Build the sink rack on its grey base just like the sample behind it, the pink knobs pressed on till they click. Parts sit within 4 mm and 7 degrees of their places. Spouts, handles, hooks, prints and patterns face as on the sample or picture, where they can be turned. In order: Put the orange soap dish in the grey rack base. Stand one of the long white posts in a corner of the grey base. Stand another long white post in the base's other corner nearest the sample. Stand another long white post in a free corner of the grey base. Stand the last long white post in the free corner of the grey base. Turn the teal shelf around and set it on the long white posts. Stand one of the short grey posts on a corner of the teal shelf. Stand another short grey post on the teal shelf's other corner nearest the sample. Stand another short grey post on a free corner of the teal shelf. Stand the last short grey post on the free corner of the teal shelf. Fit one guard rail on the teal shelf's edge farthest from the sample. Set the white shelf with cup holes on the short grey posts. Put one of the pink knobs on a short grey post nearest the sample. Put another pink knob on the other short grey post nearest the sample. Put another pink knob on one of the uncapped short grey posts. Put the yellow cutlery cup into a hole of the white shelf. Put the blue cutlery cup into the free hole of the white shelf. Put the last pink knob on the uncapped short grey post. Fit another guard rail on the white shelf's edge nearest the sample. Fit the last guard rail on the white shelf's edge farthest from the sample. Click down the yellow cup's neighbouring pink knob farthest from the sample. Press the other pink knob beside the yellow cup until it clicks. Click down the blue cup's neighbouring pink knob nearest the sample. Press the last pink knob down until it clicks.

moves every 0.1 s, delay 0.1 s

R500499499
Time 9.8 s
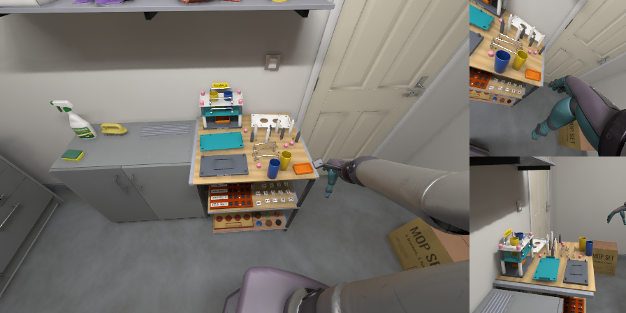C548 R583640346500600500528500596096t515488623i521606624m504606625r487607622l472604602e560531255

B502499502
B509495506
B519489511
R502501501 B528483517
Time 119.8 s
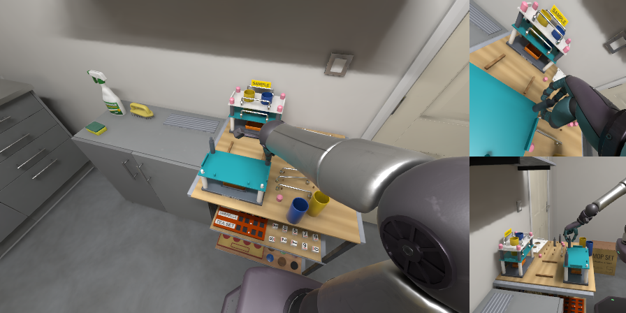C548 R529629364505600504528495596016t514529622i526562625m500559623r490543556l478542551e537534260

R501489499t501477502m503528502r500499505l500498505
R502482499i498514500m505516501r500500503l500499503
R511475501i499502500m504504500r500500502
R522474504r500500502l501500502
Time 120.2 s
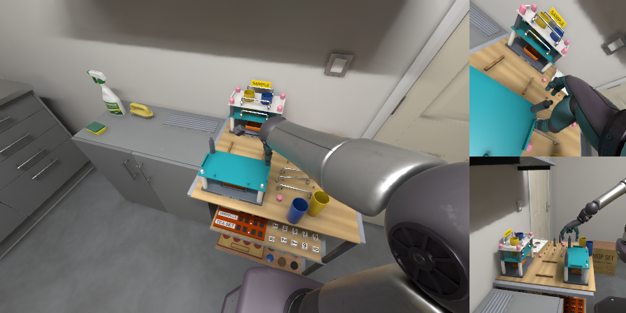C548 R530626364505600504528495596073t515503625i524592625m504590626r490541562l478540556e538533259

R541485509m502500500r500500502
R555500512500499501500r500500502
R565513515r500500502l500500502
R570520516r500500502
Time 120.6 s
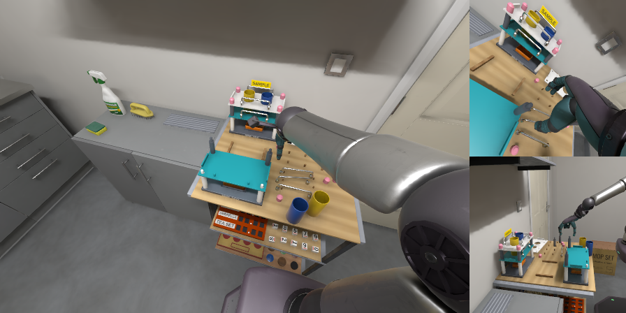C548 R541622367505600503528495596073t515503625i524591625m506591625r490541564l479540558e540533258

R571522515500500501500
R572524515
R571524515501500502500
R572524515
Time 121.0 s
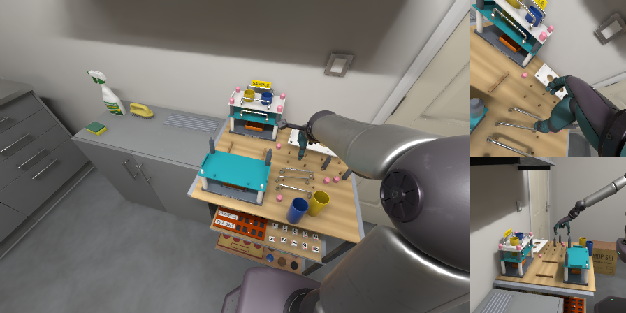C548 R563629372503600503528496596073t515503625i524591625m506591625r490541566l478540559e542534266

R572524515
R571524514500500501500
R567525514
R560526512500500501500
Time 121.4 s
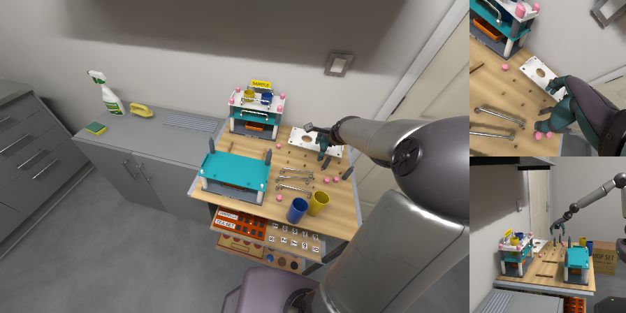C548 R585637377502600503528497596073t515503625i524591625m506591625r490541566l478540559e553538277

R545523509
R530519505
R515513502
R506509500
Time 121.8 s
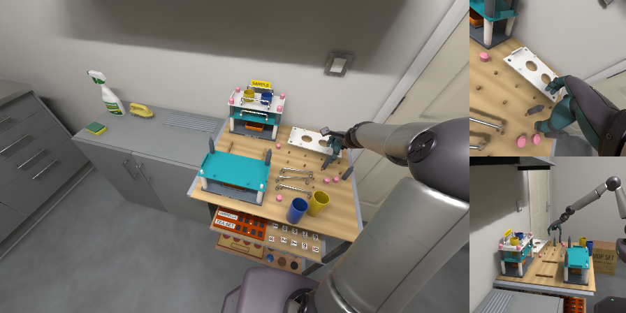C549 R598644380501600503528497596073t515503625i524591625m506591625r490541566l478540559e564543283

hold
hold
hold
R500500499
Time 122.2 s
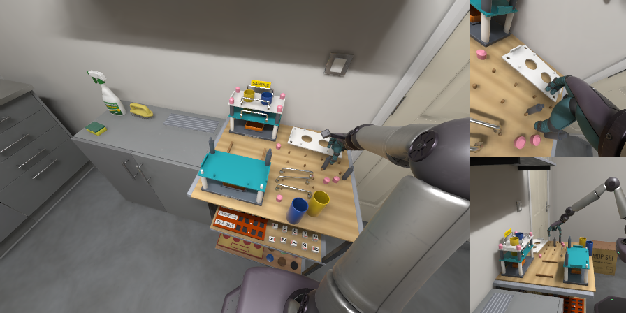C548 R599646381501600503528497596073t515503625i524591625m506591625r490541566l478540559e566544285

hold
hold
hold
hold
R499499499
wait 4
R500507499t500511500i500487501m500488500
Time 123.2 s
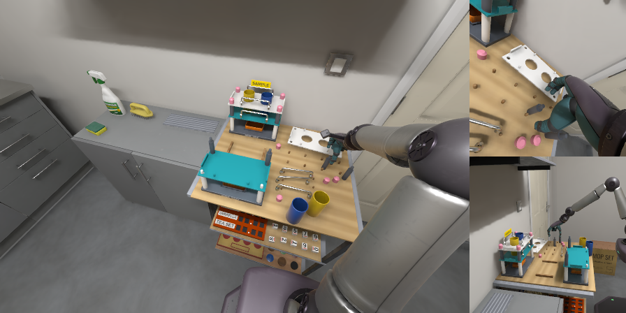C548 R599646381501600503528497596073t515503625i524591625m506591625r490541566l478540559e566544285

R500515499
R500523498t500510500i500488500m500488500
R500525498t500509500i500488500m500488500
R500523498t500509500i500487500m500487500
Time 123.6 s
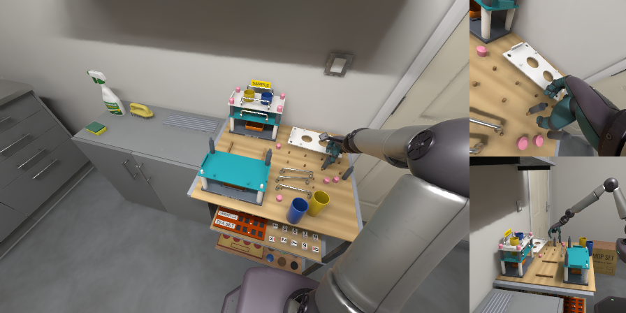C548 R599651381501600503528497596048t515514625i524577626m506577626r490541566l478540559e568546286

R499517499501501500500t500509500i500486500m500487500
R499511499t500511499i500487499m500487499
Rt500511499i500493499m500494499
R500502499t500511500i500496500m500495500
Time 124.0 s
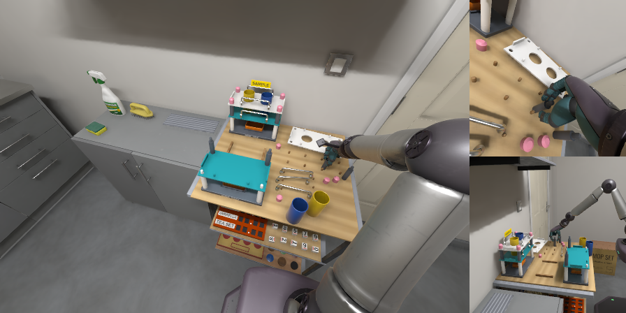C548 R599656381501600504529496596018t515527624i524559625m506560625r490541566l478540559e570548289

R500499499t500505499i499496499m500496499
R500494499t502519492i497487495m499488494r500500498l501500498
R500486499t504533483i496481491m499481489r500500497
R500470499t505536482i496481491m499482490l501500497
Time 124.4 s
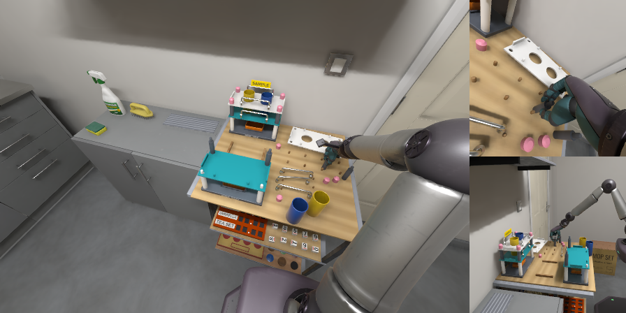C548 R599656381501600504529496596012t515531624i524557625m506558625r490541565l479540558e570548289

R500456499t505538482i496479491m498480490r500500497
R500442499t505537482r500500497l500500498
R500432499i498477489r500500497l500500498
R501427499t501536483i501478490m498483490r500500497l500500498
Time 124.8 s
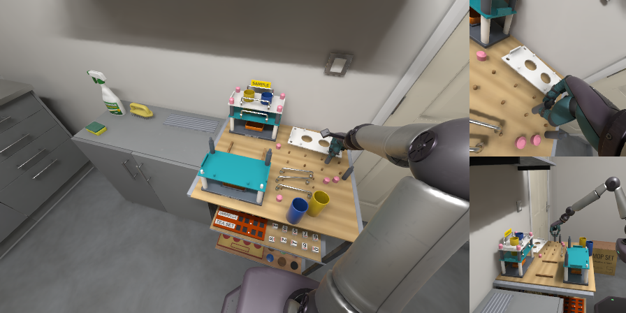C548 R599643381501600504529496596011t519531624i519558626m507556625r490541561l479540555e566544284

R500424499t498533485i499480491m498485491l500501498
R498424498t497529488i498484493m497486492r500501497l500501498
R494426497t496526490i497486494m496487493l500501498
R479433495t499522492i495491496m495487493l500501498
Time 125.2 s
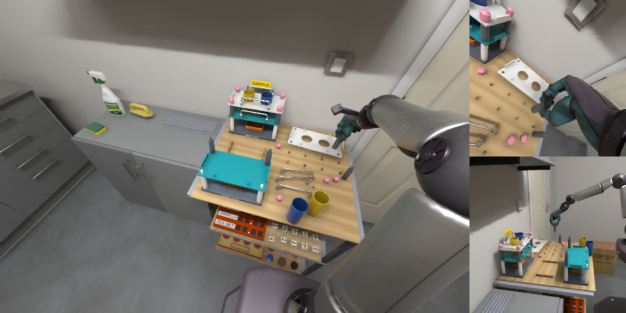C548 R599619381501600504529496596011t515531624i526555625m510558626r490541558l479541553e560539276

R463444491t501520493m497488494r499501499
R447462488
R436477486t503524491i497489496m499486493r499501499
R430490485500499500500t504527489i497488495m498485492r500501499
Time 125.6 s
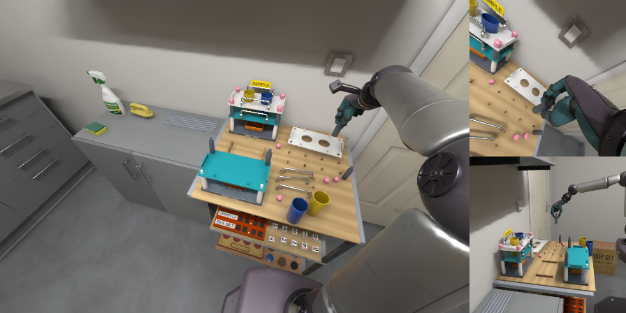C548 R587603378501600504529496596011t514531624i524556625m507558625r490542556l478542551e553536269

R427497484t504529488i496486494m499484491
R427500483t505531487i496483493m501482491
R426501483t505533486
R426502484500500500500i496482493
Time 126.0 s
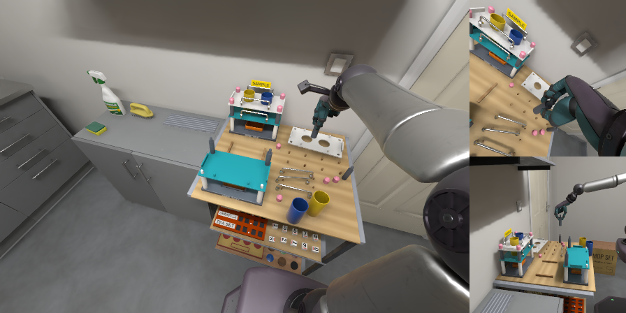C548 R565602374501600504528496596009t514531623i524555625m501555624r490543556l478542551e546533260

R427502484t504530487i495482492m504488493
R427502484t503526489m504489494
R427501484t502522491i497483493m504490495
R426501484t501520493i497484494
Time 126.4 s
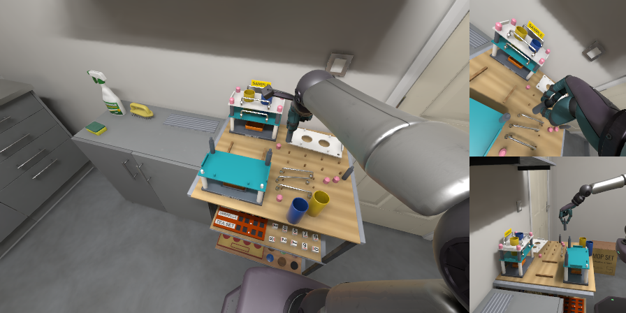C548 R542602369502600504528496596008t515533623i524558626m503555625r490543556l478542551e544533254

R426501484t501518494i496486494m502490495
R427502483t500515495i496487495m502491495
R427502483t500514496i496488496m501492496
R427502484t500513496
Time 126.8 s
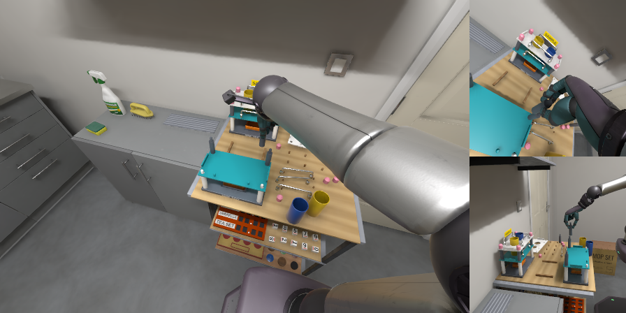C548 R519603365502600504528496596010t515532624i525557626m506556625r490543556l478542551e543533253

R427502484500500500500t500514496
R427501484
R427502483t500515495i496488495
R427504484t500516495i496487495
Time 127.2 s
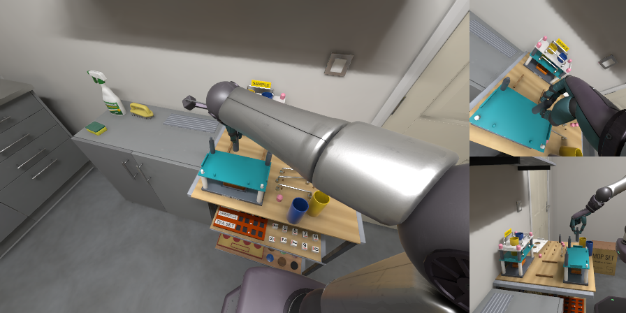C548 R496604360502600504528496596010t515531624i525557626m505556625r490543556l478542551e540533259

R429510484
R437520486t501518494i496486494m501491495
R448529488
R466530491
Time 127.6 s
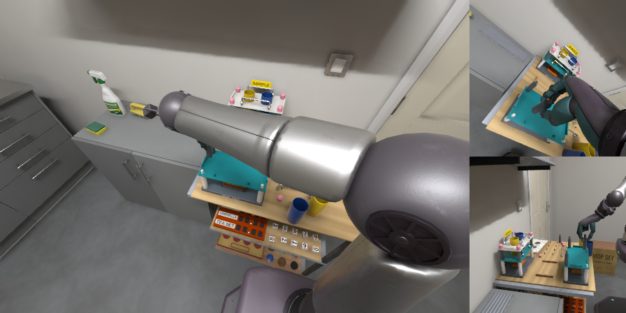C548 R474608355502600504528496596010t515531624i525557626m506556625r490543556l478542551e534535268

R481525494i496485494m500490495
R492517497t500519494
R498511498501500500500
R500506499
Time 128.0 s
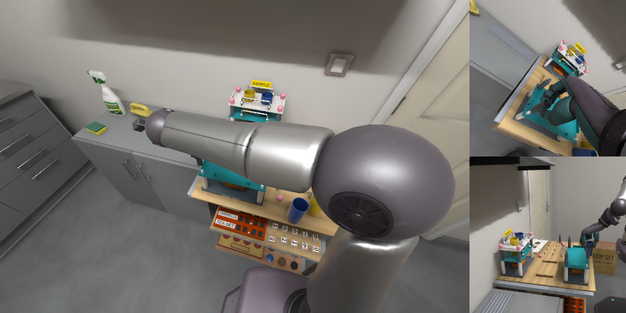C548 R467616354502600504528496596010t515531624i525557626m506556625r490543556l478542551e529537273

hold
Rt500518494
hold
hold
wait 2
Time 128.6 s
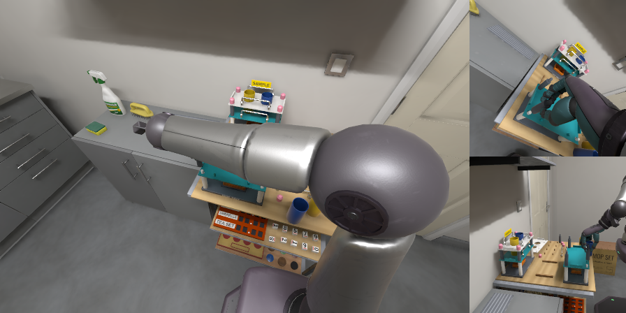C548 R467617354502600505528495596010t515531624i525557626m506556625r490543556l478542551e528538273

R502499499
hold
Rt500517494m500491495
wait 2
R502510498502500500500t501518494m500490495
R503520497503499500500t501519494i496484493
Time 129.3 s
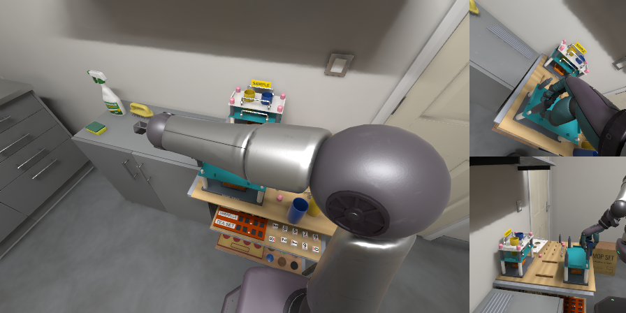C548 R468617354502600505528495596010t515531624i525557626m506556625r490543556l478542551e529538273

R503523497
R502518498i495484493
R502512499501500500500
R501509499
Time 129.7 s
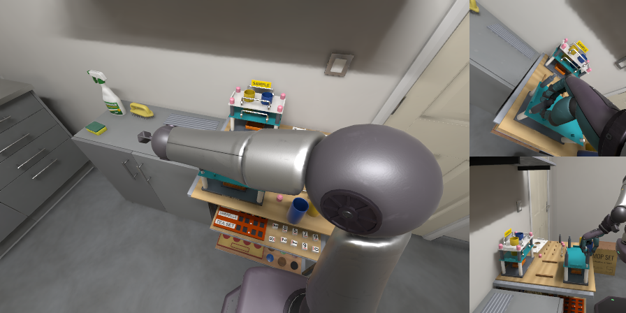C548 R468623353502600507527492596010t515531624i526556626m506556625r490543556l478542551e528538274

R501508499
R501507499
R501505499
hold
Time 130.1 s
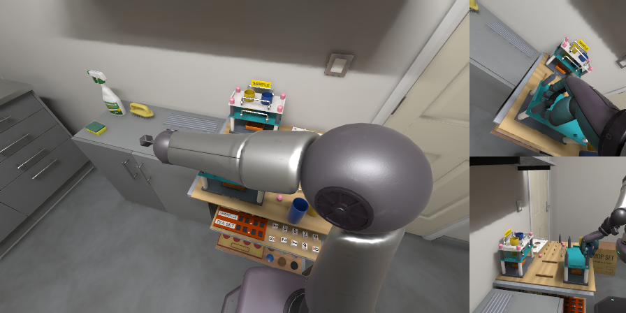C548 R468626354502600508528492596010t515531624i525556626m506556625r490543556l478542551e527538274

hold
hold
R500503499500500499500
R500504499499500499500
R500506499
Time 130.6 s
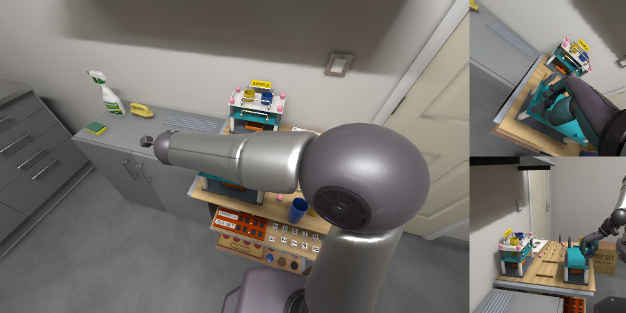C548 R468626354503600508528492596010t515531624i525556626m506556625r490543556l478542551e527539275

R500508499499500499500e498503508
R500509499
R501509499
R501507499
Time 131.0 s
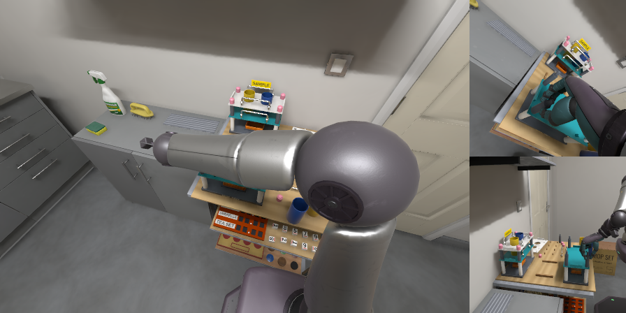C548 R468628354504600507528492596010t515531624i525556626m506556625r490543556l478542551e526539276

R501505499
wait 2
R501502499t502515496i496487495m499493497
R501500499t500505499i498496499m500497499
R501499499t500499500i500501500m500501500
Rt500497500i500503500m501504500
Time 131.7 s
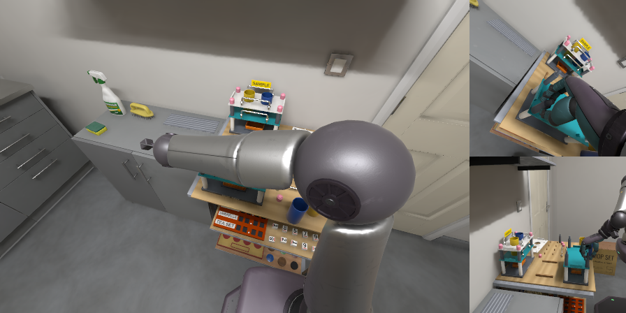C548 R468629354504600507527492596011t515530624i526557626m506556625r490543556l478542551e526539277

R501498499t500495500i500505500m501505500
R502496499t500484500i500517499m501519499r500498504l500500503
R502488499t500475500i499529498m500530498r500499504l500499503
R502479499t500478500i499527499m500527500r500498507l501498506
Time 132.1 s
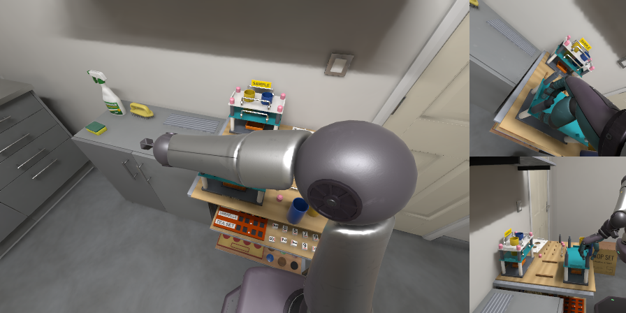C548 R468628353504600507528493596036t515519625i526570626m507570625r490541558l478541553e526539277

R505464500t500488500i498515500r500499505l500499503
R512454500m500504501r500500503l500500503
R530455501r500500502l500500502
R550465502r500500502
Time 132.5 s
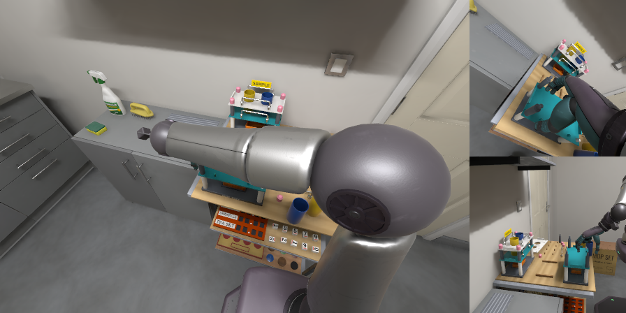C548 R470618354504600507528493596074t515502625i524591625m507591625r490541564l478540557e529538273

R566481504t500501500r500500502
R574494505l501500501
R577504505
R578508505499500500500l500499501
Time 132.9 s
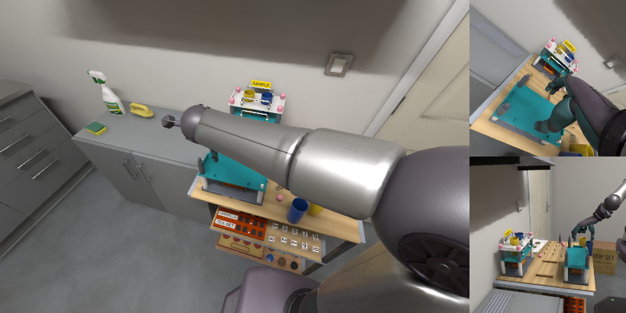C548 R489612356504600507527493596073t515503625i524591625m507591625r490540566l479540559e537534263

R578510505
R578510505
R578510505500501501500
R578510505l501500500
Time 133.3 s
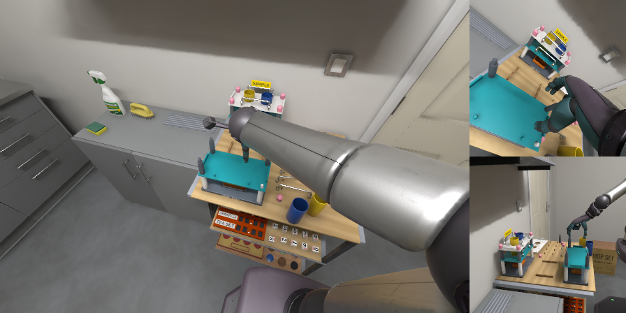C548 R513615358503600506527494596073t515503625i524591625m507591625r490540566l478539560e542533254

R578510505500500501500
R578510505
R579510505500500500500
R579510505
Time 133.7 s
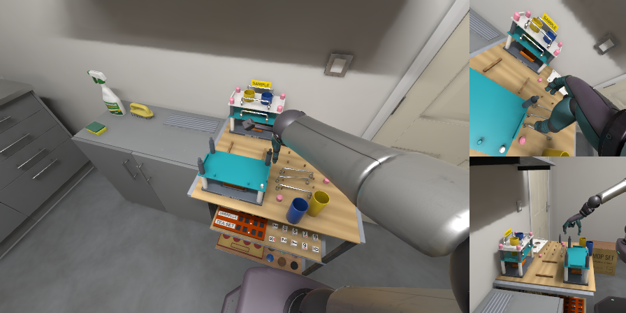C548 R537618360502600505528495596073t515503625i524591625m507591625r490540566l479539560e543532250

R579510505500500500500
R579510505
R579510506500500500500
R579510506
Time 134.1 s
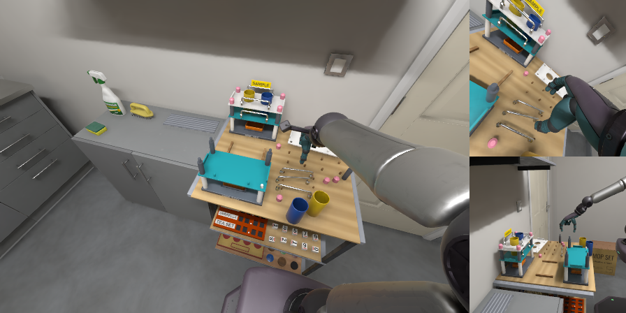C548 R561622362502600505528495596073t515503625i524591625m507590625r490540566l479539560e544533252

R578510506500500500500
R578510505
R578510504499500500500
R578512504
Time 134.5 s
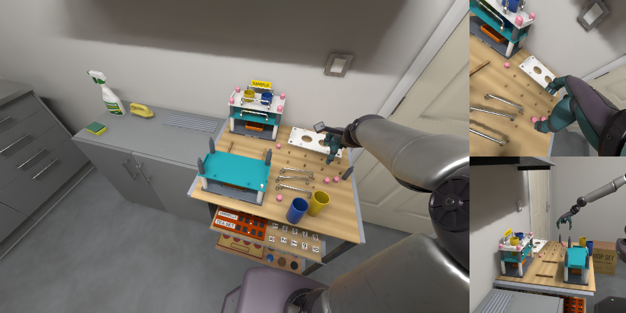C548 R585625364501600504528496596073t515503625i524591625m507591625r490540566l479539560e549534261

R576517505
R571525505
R559536503
R544545502
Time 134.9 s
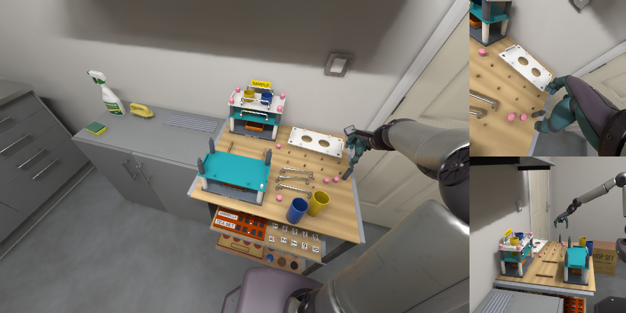C548 R608631366501600503528497596073t515503625i524591625m507591625r490540566l479539560e560537270

R527542500
R513533500
R505521499
R501513499
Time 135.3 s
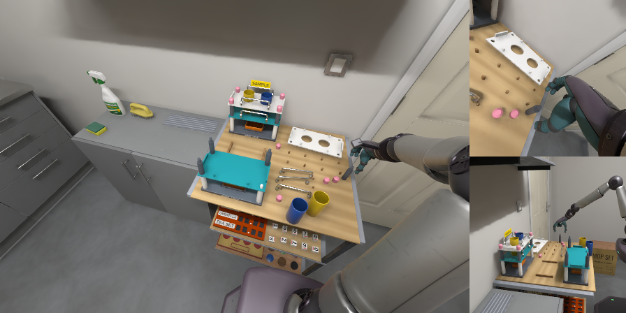C549 R622642367501600503528497596073t515503625i524591625m507590625r490540566l479539560e576541277

hold
hold
hold
hold
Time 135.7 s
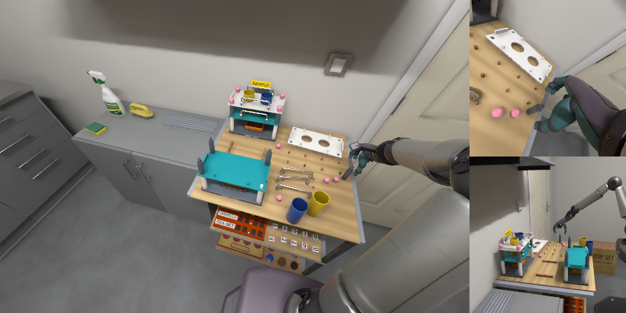C548 R617646367501600503528496596073t515503625i524591625m507590625r490540566l479539560e574544277

hold
hold
R499500499
hold
hold
R499499499
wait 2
R500507499t500511500i500488500m500488500
R500515499
R499522499500500501500t500510500i500489500m500488500
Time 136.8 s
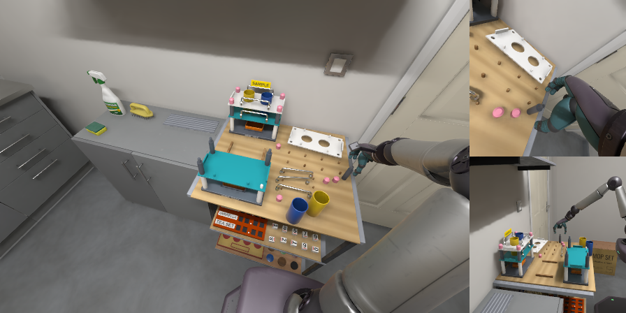C548 R617646367501600503528496596067t515506625i524587626m507587626r490540566l479539560e574544277

R499525499t500510500i500488500m500488500
R499522499t500509500i500488500m500487500
R500518499t500510500i500487500m500487500
R500510499t500511500i500487500m500487500
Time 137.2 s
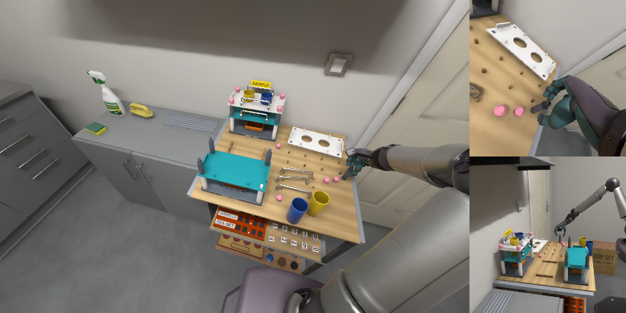C548 R617654366501600503528497596036t515519625i524570626m507570626r490540566l479539560e578546279

Rt500511500i500494500m500494500
Rt500509499i500496499
Rt501510497i499494498m499493497r500500499l500500499
R500494499t502521491i497487495m499485492r500500497l500500498
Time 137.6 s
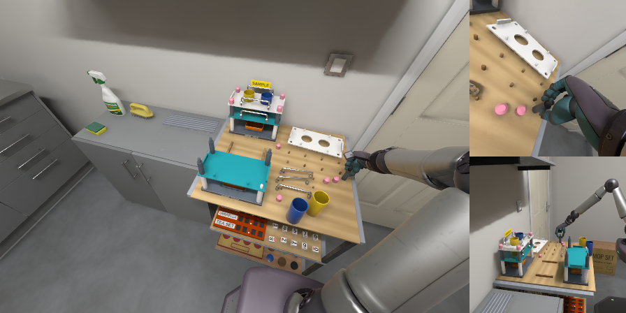C548 R617656366501600503528497596015t515530625i524560626m507561626r490540566l479539560e580547279

R499487499t503527488i497484494m499482491l501500497
R493475497500501500500i497486495m499485492r500500497
R484466495500503500500t503528489i497486495m498484493r500500497l501501497
R469462490500506500500r500500497
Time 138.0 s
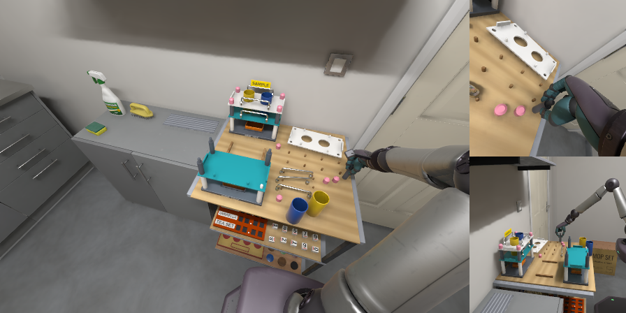C548 R616653366501600503528497596011t516531624i524557625m508558625r490540563l479539557e578546278

R455463486500510500500t503527489r500500497l500500498
R446468483500513499500t502526490i498488495m497485492r500500497l500500498e434477480
R443473483500516499500l500500498e435481477
R443477482500516500500t503527489i497487495m498484492r500501498l500501498e442485474
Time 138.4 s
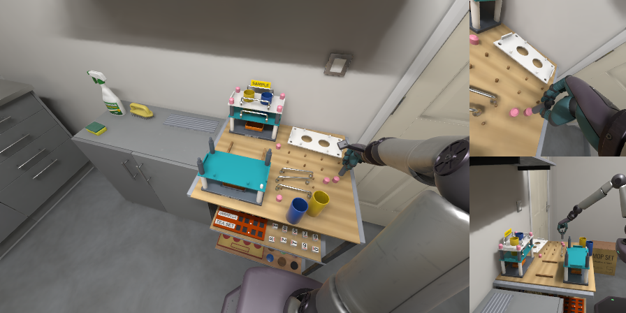C548 R605642363501600503536497593011t515531624i524557625m507558626r490540559l479540554e561539274

R444479483501517500500t504529488i497487495m500484492e451489470
R444480483501517500500i497487494r499501499l500501499e461491466
R444480483501517500500m501485492r499501499l500501499
R443479483501517500500t503528488
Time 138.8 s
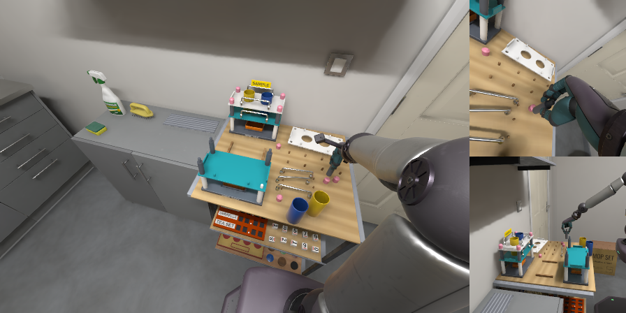C548 R588636358502600503552496585010t515531624i524556625m505557625r490541557l479541552e545534265

R441478482500518500500
R439477482501519499500t503527489i497488495m499485492r500501499
R437477481501520499500
R436476480501520499500
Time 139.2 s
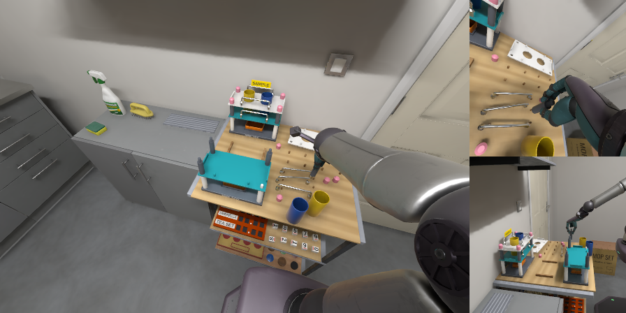C548 R569629352503600503567496574011t515531624i525556625m508558625r490542556l478541551e541533253

R434476480500520499500t503526490i496489496m496485493
R434476480500520500500
R433478480500519500500t503525491i497489496
R433479480500518500500m500487493
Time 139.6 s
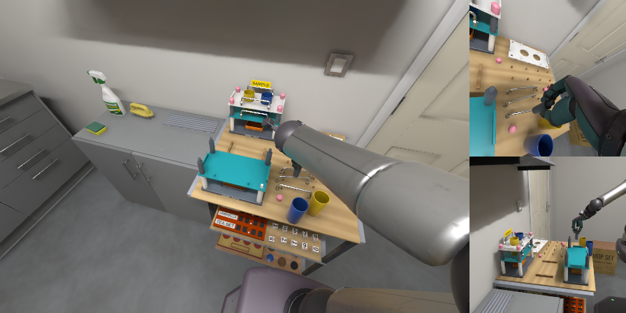C548 R549622346505600503581494558011t515531624i524556625m505557625r490542556l478541551e543532249

R436482480499515500500t502524491
R441485481499511500500
R454492485499507501500
R469499489t501523491
